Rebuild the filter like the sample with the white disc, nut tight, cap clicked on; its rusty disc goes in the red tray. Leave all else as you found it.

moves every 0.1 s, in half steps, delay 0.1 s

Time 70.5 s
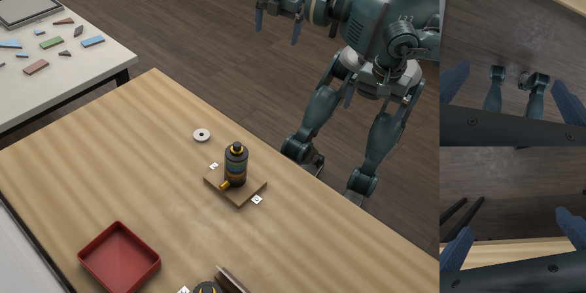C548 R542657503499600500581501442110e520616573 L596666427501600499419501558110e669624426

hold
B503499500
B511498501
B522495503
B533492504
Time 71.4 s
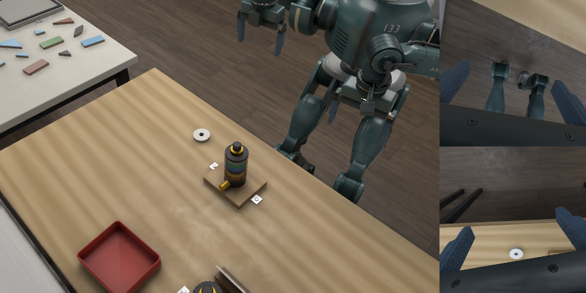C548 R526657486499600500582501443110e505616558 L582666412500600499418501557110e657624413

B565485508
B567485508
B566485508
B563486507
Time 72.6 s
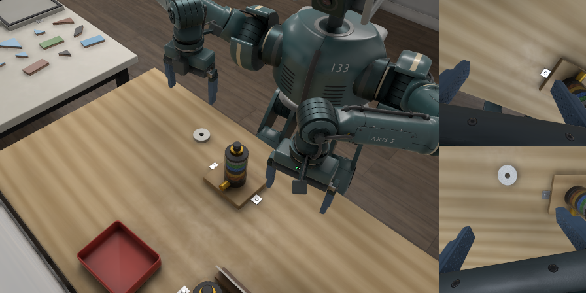C548 R483657438499600500585501447110e457616506 L542666366501600500415501553110e615624370

hold
hold
hold
hold
R473504508500514500465 L484494522500496500465
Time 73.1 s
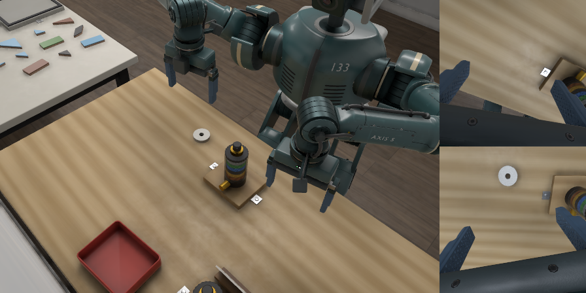C548 R483657438499600500585501447110e457616507 L542666367501600500415501553110e615624370

R444510515500526500500 L466488544500490500500
R425514523501534498500 L449482565500486500500
R425514523500536500500 L443480574500482500500
R433512520500532500500e494524530 L442480577502482501500e440472529
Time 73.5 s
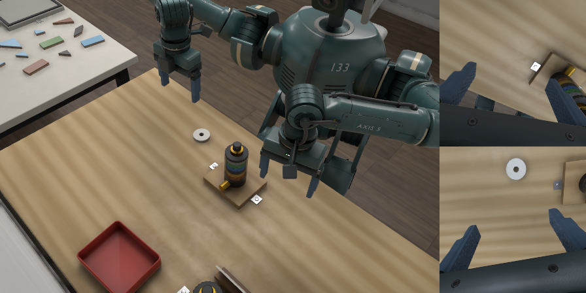C548 R473658441500600500576500435088e455620511 L536664375501600499412501547089e609622372

R446510514500530500500e497516523 L441482579502482501500
R468504508500542500500e499506513 L441488579500480500500
R488502502500562500500e502498505 L441494579500478500500
R500500500500586500500e506490502 L443500580502476501500
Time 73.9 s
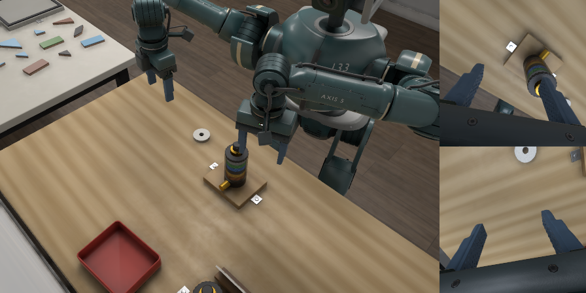C548 R462661445501600500556500417075e454624516 L523660391501600500406501534075e596616379

R503500499502600501500 L444502576502478501500
R502500501502592501500 L455502561500482500500
R500500500500574500500e498506499 L466504544500486500500
R500500500500542500500 L482502523501492503500
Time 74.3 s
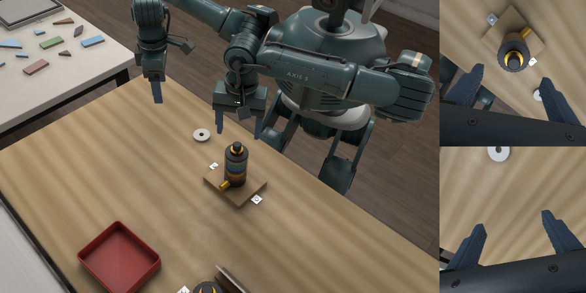C548 R462661445500600500494500400075e455623517 L512660407501600500402501519075e583614387

R500500500500516500500
hold
hold
R500500500500526500500 L508514486500500500460
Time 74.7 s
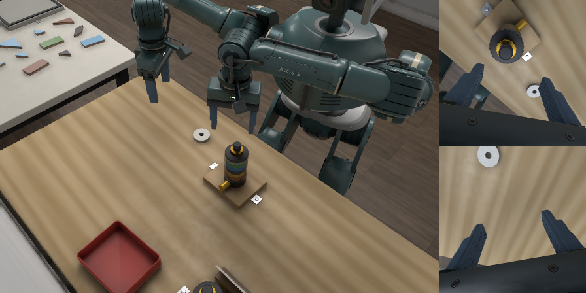C548 R462661445500600500475500403075e454623517 L510661409500600500401500515075e581614389

R500500500500558500500 L513526473500500500460
R501500498500586500500 L515528469500500500462
R500500500500602500500 L513526475
R500500500500612500500 L506530485
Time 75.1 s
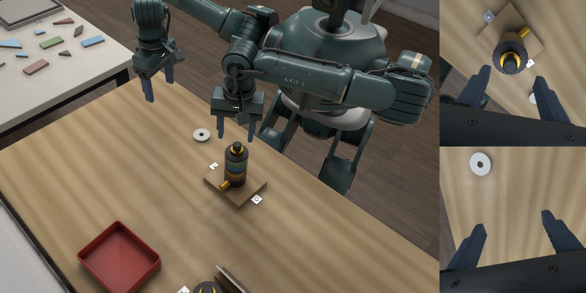C548 R462661445500600500442500419075e455623517 L512665405500600500401500515053e583616386

R500500500501614498500 L502534494500500500460
R500500500501614498500e495506496 L500524500500500500464
R500500500502610501500
R500502500502596501500
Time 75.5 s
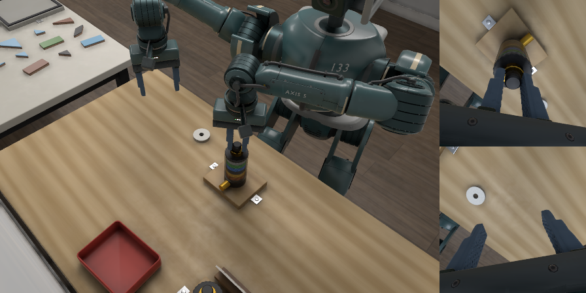C548 R462660445500600500401500488075e455623517 L512670403499600500401499515021e584618383

R500500500500574500500
R500498500500542500500
R500500500500516500500
hold
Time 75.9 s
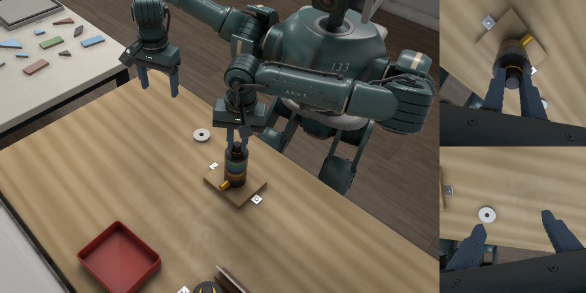C548 R462661445500600500409500541075e455623517 L513670403499600500401499515020e584618383

hold
R500500500500526500500 L502494501
R500500500500554500500 L502484501
R500498500500564500500e497506497 L502474501
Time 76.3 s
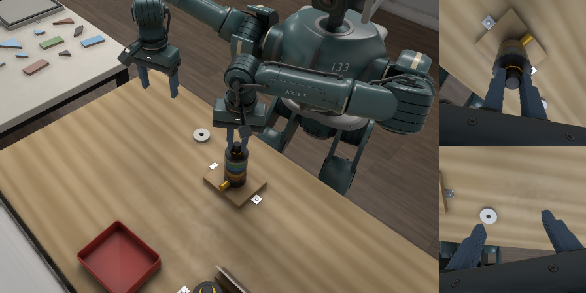C548 R462661445500600500412500548075e455623517 L513670403500600500401500515020e584618383

R502498501500564500500 L504464500500500500500
R502500501500562500500 L518462494e516478504
R498502499500562500500 L535470484
R501500498500564500500 L564484472
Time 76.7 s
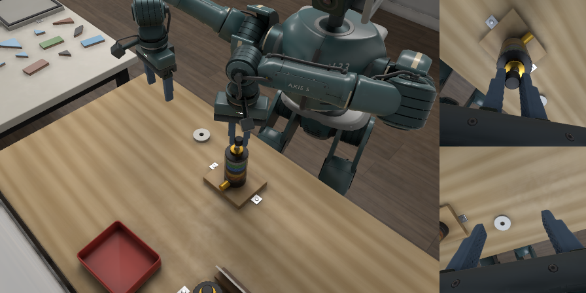C548 R462661445500600499444500583075e454623517 L514665403500600500401500515020e586616384

R504500495503564499500 L587504463
R523500481503550499500e498494478 L597526460
R545502465500534500500 L597544460e595518464
R564504451500530500500 L589560464499500497500
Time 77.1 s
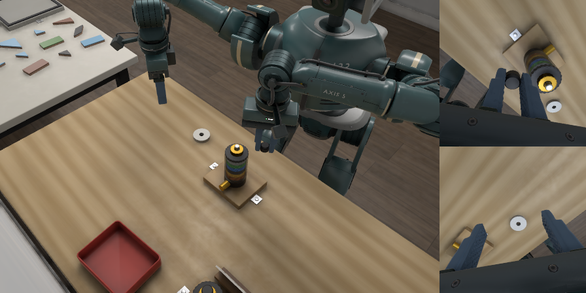C548 R464661443500600500483500599075e455622515 L530665396499600500401499516020e602616377

R574502442500532500500 L584568466
R578504437501534498500 L582574465
R578504437501534498500 L582574465500500500500
R578502437500536500500 L579578468e581542488
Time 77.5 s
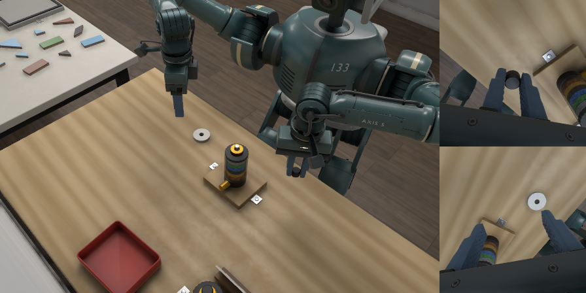C548 R478661431500600500507500600075e458614503 L549679389500600500401500516020e621623370

R578502437500536500500 L568582472
R577504439500534500500e547460429 L550586480
R577504439501534498500e552464428 L529582488
R577504439499534497500 L510560496
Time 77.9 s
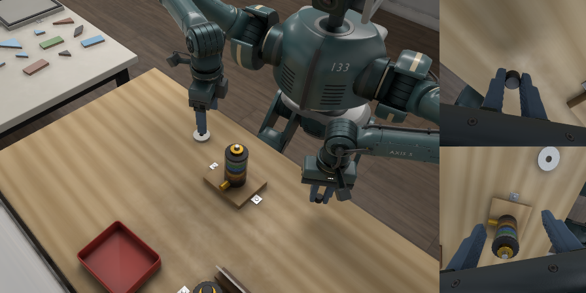C548 R495662418499600500532500595075e466605486 L563697383500600501401500516020e635633368

R577504441499534497500e560472434 L503536499
R561502452500528500500e557476448 L500516500
R544500467500520500500e541486463
R523502481
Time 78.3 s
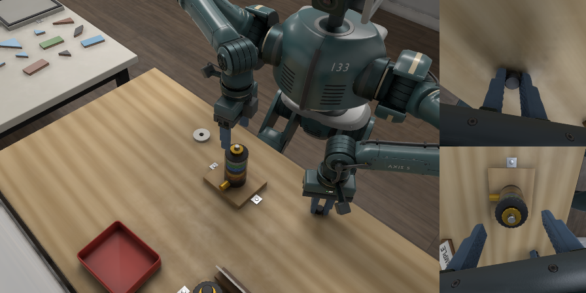C548 R510662406500600500554500584075e479598473 L565705383500600500401500516020e636636367

hold
hold
R497500501500500500500
L500500500
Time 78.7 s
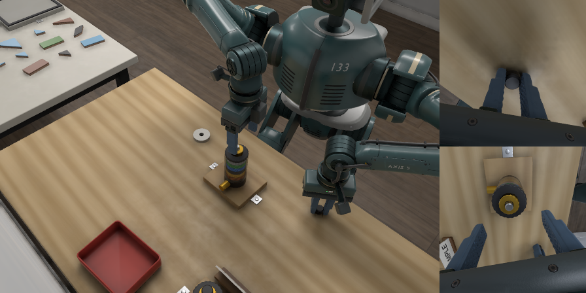C548 R513663404500600500557500582075e481598470 L565705383500600500401500516020e636637367

hold
hold
hold
R489524506500500500467 L500500500500500500510
R478546510 L500500500500500500508
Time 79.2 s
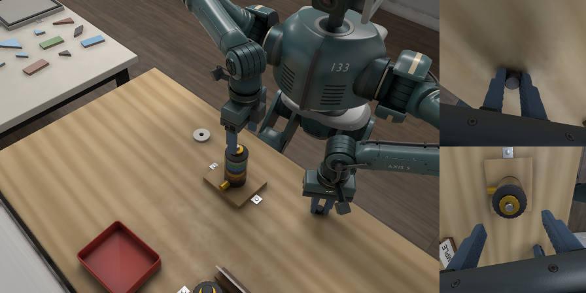C548 R513663404500600500557500582075e481598470 L565705383500600500401500516020e636637367

R481552509500502500500
R492540503
R500524500
R500512500500500500460 L500496500500500500540
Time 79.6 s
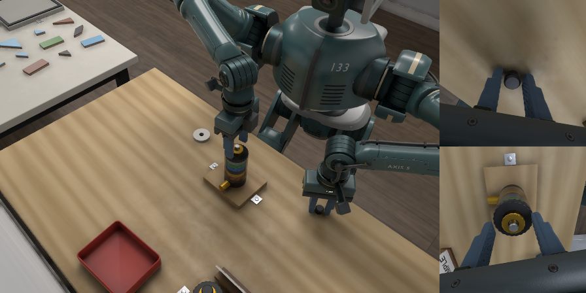C548 R509672405500600500558500582045e478600470 L565705383500600500401500516028e636637367

R500504500500500500460 L500470500500500500540
R500500500500500500467 L500442500500500500540
L500416500500500500532
L500402500
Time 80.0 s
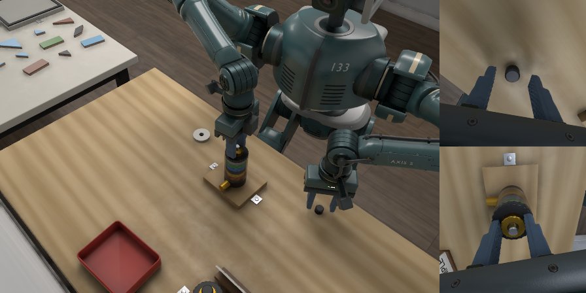C548 R510673405500600500558500582031e478601470 L565699383500600500401500516049e637634368

L500394500e506454518
L500398500e501454518
L500416500
L500440500
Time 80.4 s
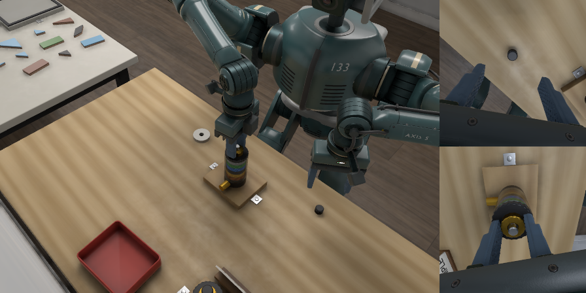C548 R510673405500600500558500582030e478601470 L565678383500600500401500516072e638626371

L500468500
hold
hold
hold
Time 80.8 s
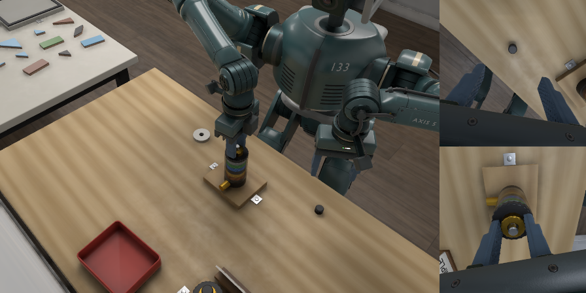C548 R510673405500600500558500582030e478601470 L565669383500600500401500516072e638623373

hold
R500500500500484500500
R500500500498464499500
R500500500498434499500
R498500499498410499500
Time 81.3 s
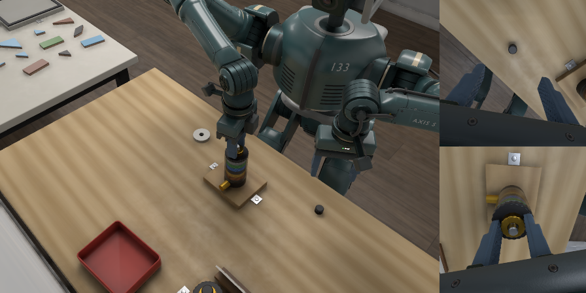C548 R510673405500600500542500591030e476602470 L565669383500600500401500516072e638623373

R500500500497396501500
R500498500496390498500
R499498502496388498500e477528497
R499498502496386498500
